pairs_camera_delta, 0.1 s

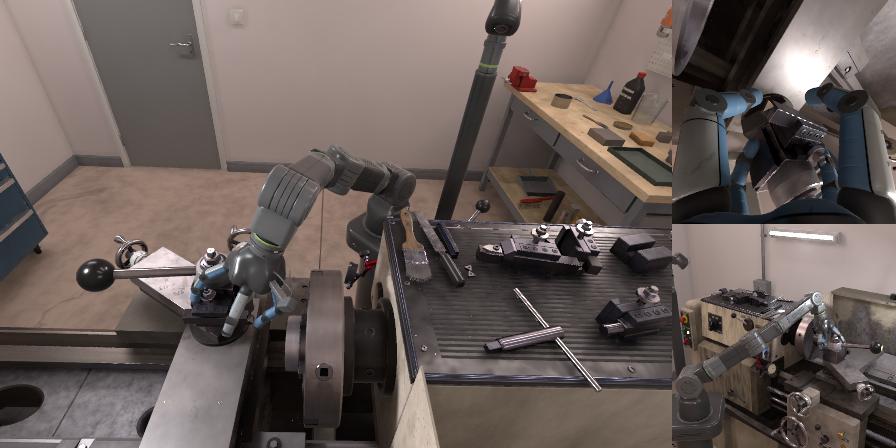R -178 158 631, -43 80 43, -90 -41 -13, 103, tips 0 -43 146, 43 0 146, 0 75 147, -57 -2 143. Camera 633, 5 -78 -62

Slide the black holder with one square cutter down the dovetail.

position x=-1 y=-1 z=+1 rotation rx=+0.1 ry=-0.1 rz=+0.1 grip=-2 thumb thumb_x=+0 thumb_y=+0 thumb_z=+0 index index_x=+0 index_y=+0 index_z=+0 middle middle_x=-1 middle_y=-1 middle_z=+0 ring ring_x=+3 ring_y=+8 ring_z=+3
